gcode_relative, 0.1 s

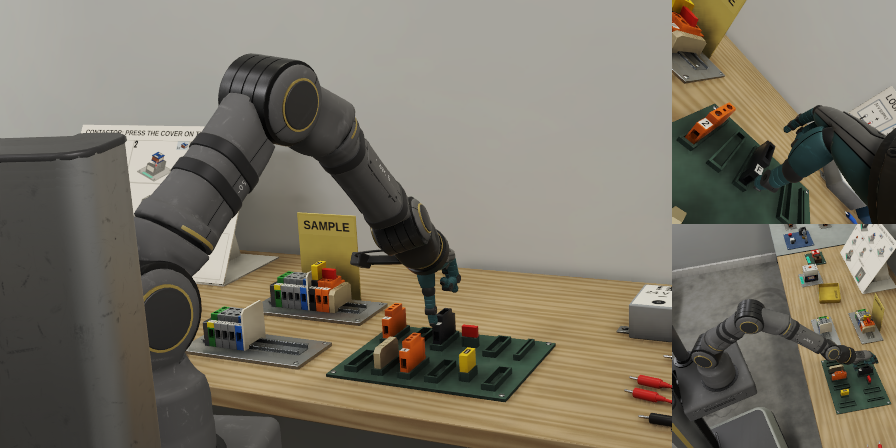R 604 -217 70, 27 -7 -96, 93 -25 27, 49, tips 13 -3 104, 13 81 105, 5 37 62. Base. Camera -842 -444 555, 94 25 -24, 24 -97 -7

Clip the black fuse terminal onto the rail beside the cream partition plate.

G91 G1 X-0.1 Y0.2 Z-3.8 A0.0 B0.0 C0.0 S49.4
